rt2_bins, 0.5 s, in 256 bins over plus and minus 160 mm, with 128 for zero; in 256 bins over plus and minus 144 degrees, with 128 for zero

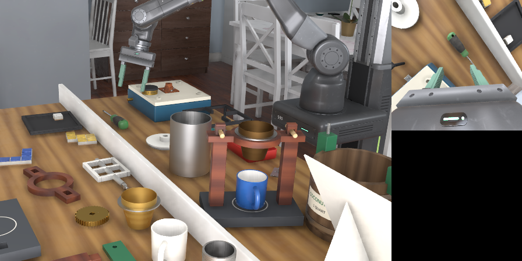R 609 -321 900, 26 10 -96, 79 -59 15, 65. Base. Camera 1314 1323 1403, -47 -81 -34, -87 49 4

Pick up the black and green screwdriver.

0 169 150 115 128 136 154 111 128 128 128
